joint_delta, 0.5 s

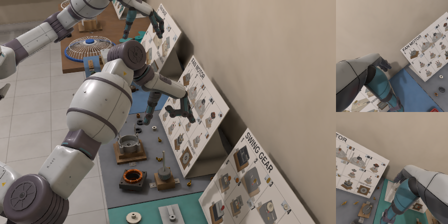R joints 125 45 -60 105 65 -97 51, 788 -185 283, 0 0 -100, 100 0 0, 83, tips 21 -14 152, 22 125 154, 8 54 98. L joints 119 66 -47 108 75 -97 34, 709 397 321, 0 0 -100, -100 0 0, 119, tips 22 14 152, 30 -130 154, 6 -130 154. Torso joints 290. Camera 737 -1275 1004, 3 84 -54, 100 -5 -2

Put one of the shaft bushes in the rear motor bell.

R487480496520491504517486t500510501i499489500m500500494 L500500500499500501499500
